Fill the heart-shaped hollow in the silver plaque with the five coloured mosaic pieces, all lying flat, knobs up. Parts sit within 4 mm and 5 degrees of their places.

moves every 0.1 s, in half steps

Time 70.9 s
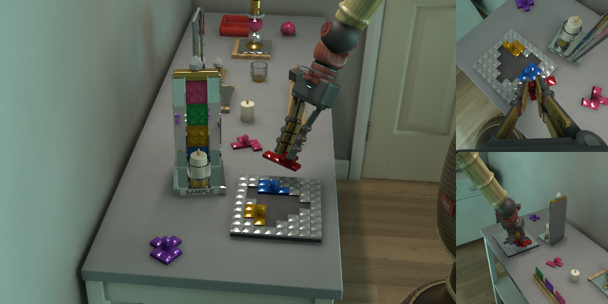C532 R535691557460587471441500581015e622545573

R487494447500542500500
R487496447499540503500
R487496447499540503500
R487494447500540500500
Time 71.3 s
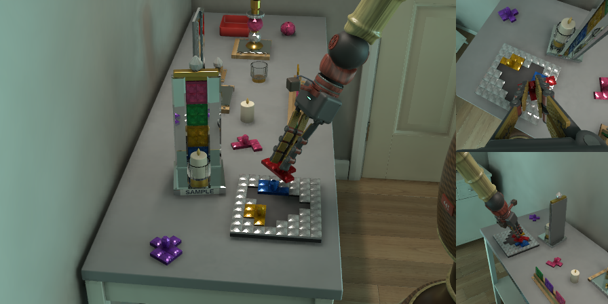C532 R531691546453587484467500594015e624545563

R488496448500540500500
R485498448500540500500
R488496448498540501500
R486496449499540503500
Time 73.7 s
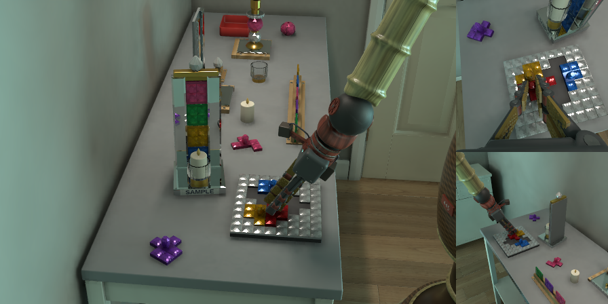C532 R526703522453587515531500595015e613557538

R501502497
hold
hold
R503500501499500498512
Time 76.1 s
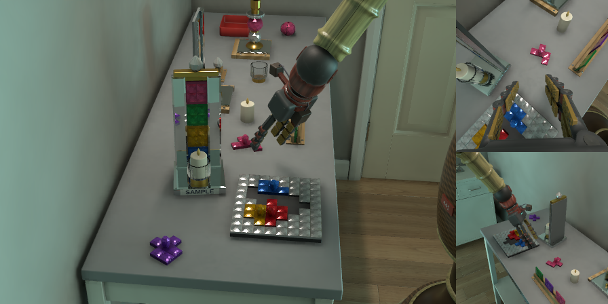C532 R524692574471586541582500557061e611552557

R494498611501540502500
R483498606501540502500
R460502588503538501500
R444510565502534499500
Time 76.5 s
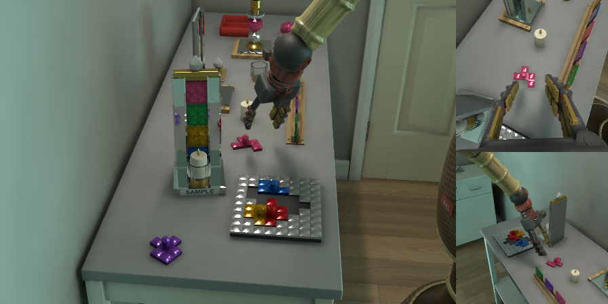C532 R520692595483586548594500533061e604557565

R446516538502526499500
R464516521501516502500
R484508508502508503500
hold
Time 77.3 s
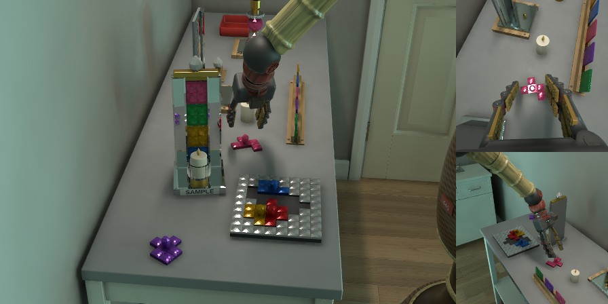C532 R512696601490586550598500520061e596565567

hold
R503516498500502500474
R505536497
R505548497500502500500
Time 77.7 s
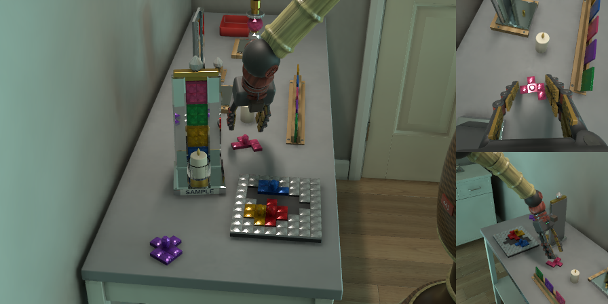C532 R512699601491586550598500519061e594567567

R503540498
R502526499500500500460
R503512501500500500460
R503504501500500500460
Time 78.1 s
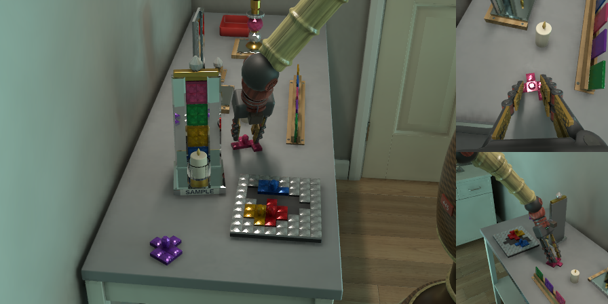C532 R512706601491586551598500518033e591571567

R503500501500500500467
hold
hold
hold
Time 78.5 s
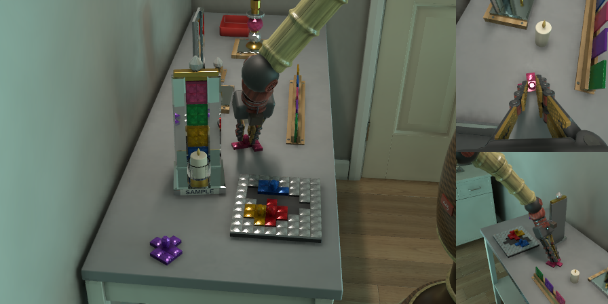C532 R512707601491586551598499518017e591571567

hold
hold
R501496502
hold
hold
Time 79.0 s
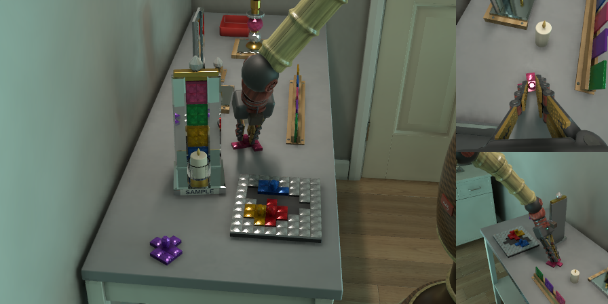C532 R512707601491586551598499518016e591571567

hold
R502468499
R502444499
R501444497499492503500
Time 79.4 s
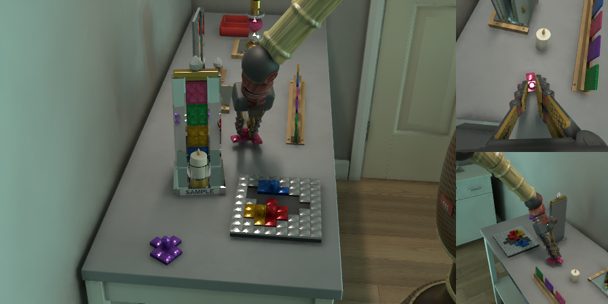C532 R512700601491586550598500519016e593568567

R504466495500482500500
R505478492500470500500
R500474486500462500500
R504474481500460500500
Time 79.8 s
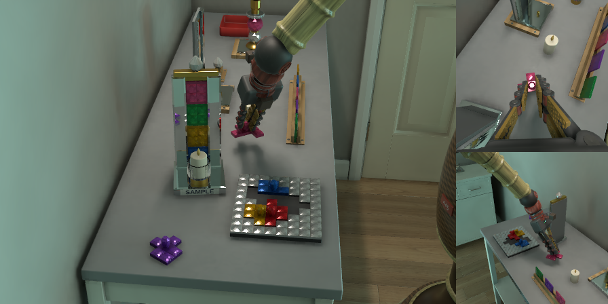C532 R512695598480586547592500540016e599562567

R505476475500460500500
R504482473500458500500
R503486472500458500500
R505490471500458500500
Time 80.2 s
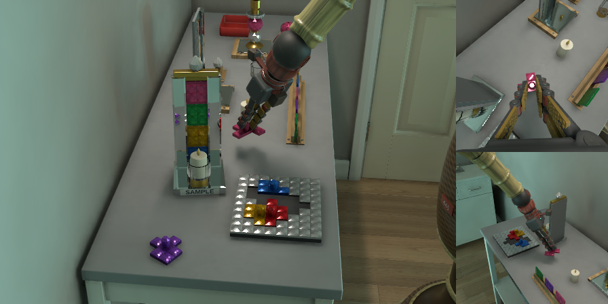C532 R512692593467585540577500564016e606556567

R505492468500460500500
R505496468500460500500
R505496468498460501500
R506498470498458501500
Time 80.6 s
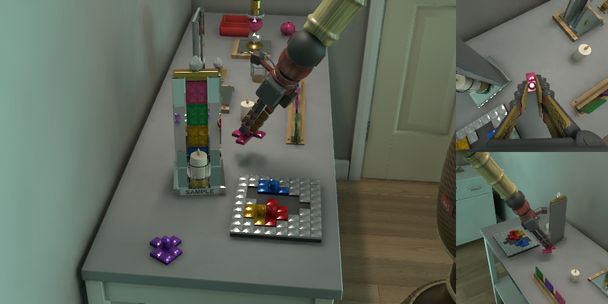C532 R513692586456585529555500583016e610553567

R505496468498458501500
R508498468500458500500
R505496468500458500500
R506498470500458500500
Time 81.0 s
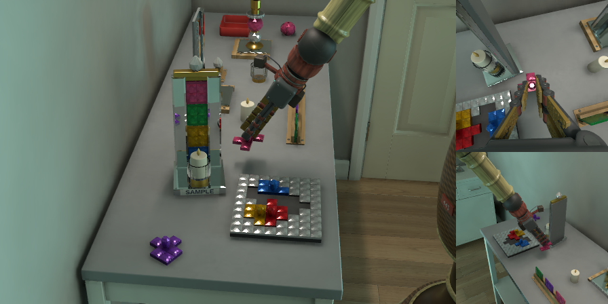C532 R514692580450585515528499596016e614551568

R506500470498460501500
R505498468498460501500
R507498467500458500500
R508498468500458500500
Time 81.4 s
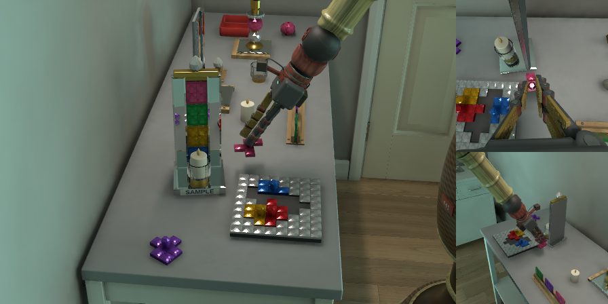C532 R515692573447585500499499600016e615550570

R508500468499458498500
R506498470497460499500
R508500468499460498500
R507498467498458501500
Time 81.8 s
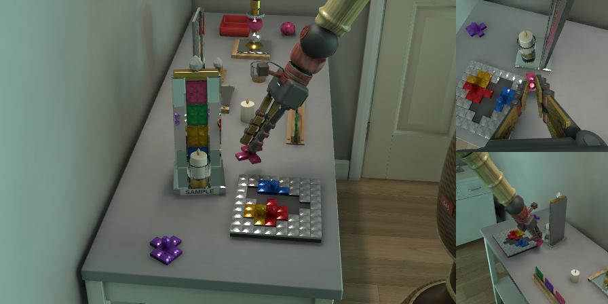C532 R516692566450585485471500596016e614549572

R510498467500458500500
R508498468500458500500
R505496468500458500500
R507498467499458498500
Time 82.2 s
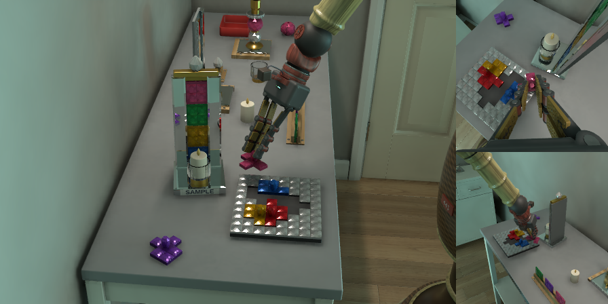C532 R517692560457586472444500583016e612550574

R506496470500460500500
R508496468500460500500
R508498468500460500500
R506498470499458498500
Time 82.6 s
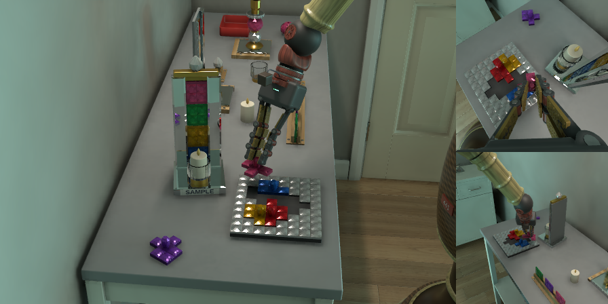C532 R518692553467586461423499564016e609552574

R506498470499458498500
R506498470500458500500
R508498468498460501500
R509502470500460500500
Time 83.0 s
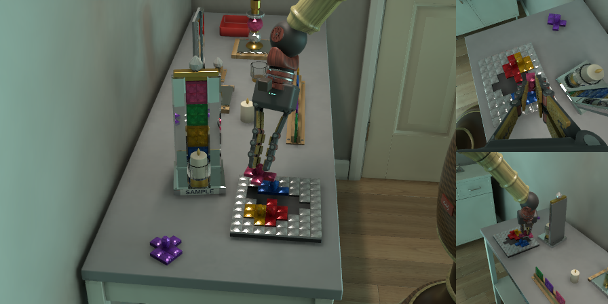C532 R519693547480586453408500539016e605555574

R506504472500464500500
R506504480500472500500
R504504488498482501500
R502500496498490501500
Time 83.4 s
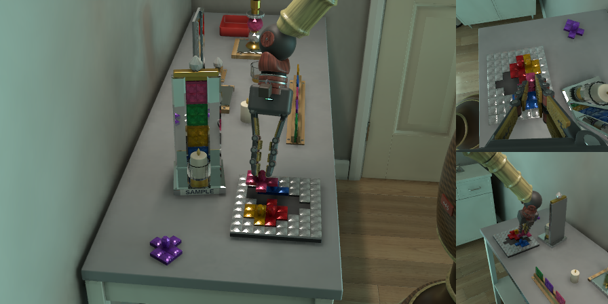C532 R520694543489586450402500522016e601559573

hold
R503496501
hold
hold
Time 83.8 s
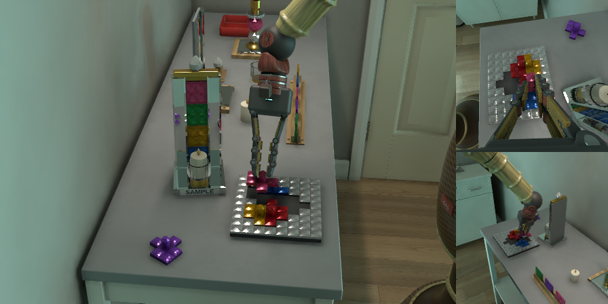C532 R520694543489586450402500521016e601559573

R502510499501502502500
R503522498499502503500
R504532499499502503500
R503528501
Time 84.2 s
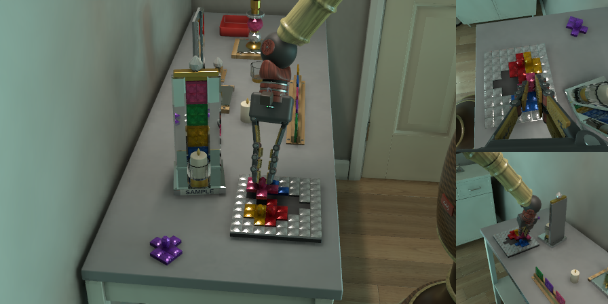C532 R520699543488586450402499522016e599561573

R501520502
R503512501
R503508501
R503508501
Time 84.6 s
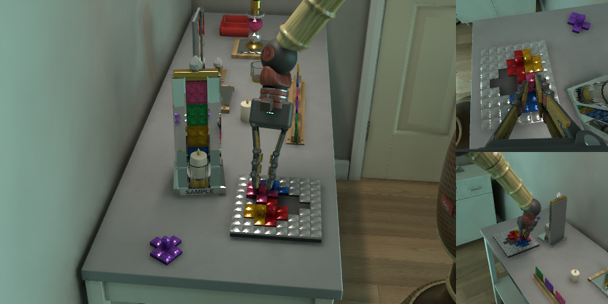C532 R520702543487586450403498522016e597563573

R503506501
R501508502
R501510502
hold
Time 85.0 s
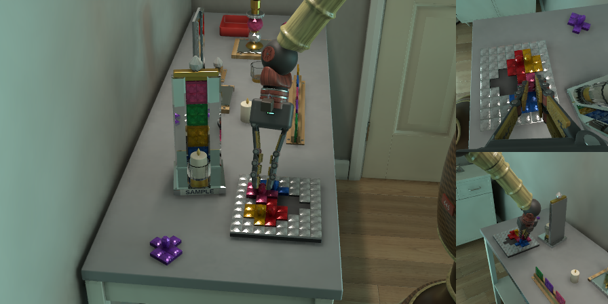C532 R520702543487586450402498522016e597563574

hold
R501496502
R501482502
R501472502
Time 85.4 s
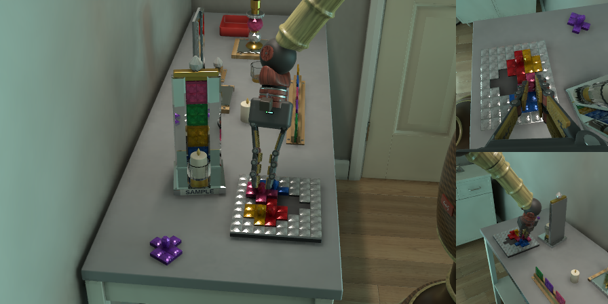C532 R520701543487586450403499522016e597563574

R503468501
R504478499
R503488501
hold
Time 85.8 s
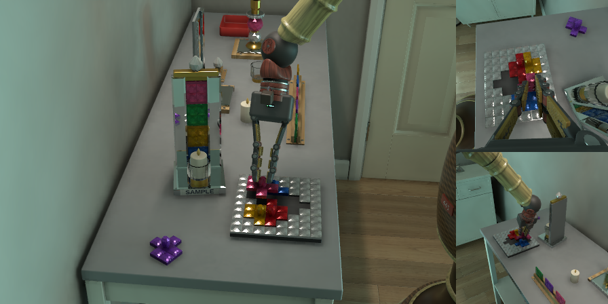C532 R520698543487586450403499522016e599560573

hold
R501506502491498501500
R501514502482498502500
R501516502
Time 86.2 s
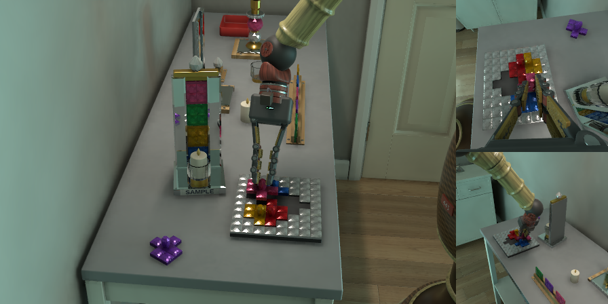C532 R520700543488582444402500521016e597563575

R501512502494500502500
hold
R506500498
R504498499
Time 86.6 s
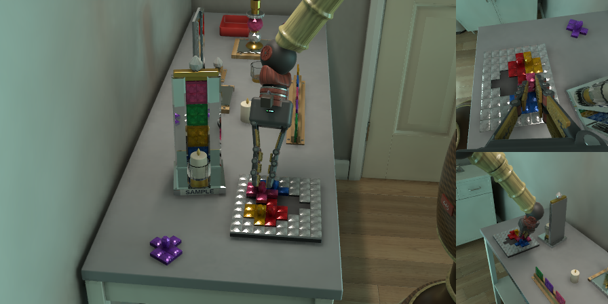C532 R520702543487581443402499521016e596564576

hold
R501500502
hold
R502502499509500499500
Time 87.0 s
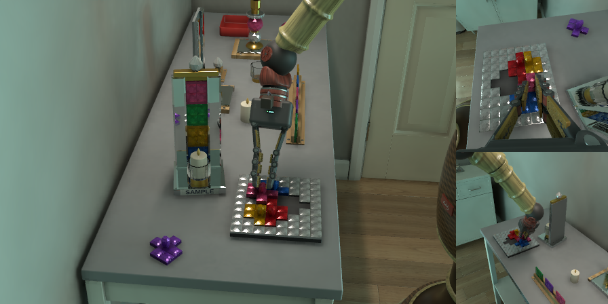C532 R520702543487582443402499521016e596565576

R502504496516500499500
R501506497514500500500
hold
R499500503
